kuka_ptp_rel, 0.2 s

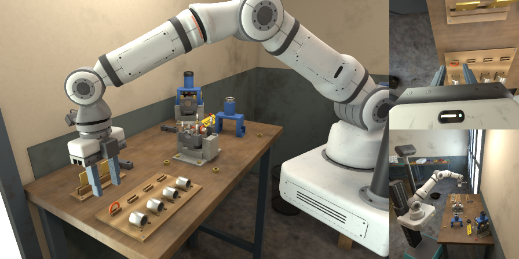R joints -69 51 64 3 67 45, 290 636 79, -6 -3 -100, 39 -92 0, 42. Torso joints 484. Base. Camera -253 770 407, 77 -53 -36, -57 -82 -2

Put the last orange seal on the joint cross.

PTP_REL {A1 -0.18, A2 0.72, A3 0.96, A4 0.05, A5 -1.67, A6 0.33}
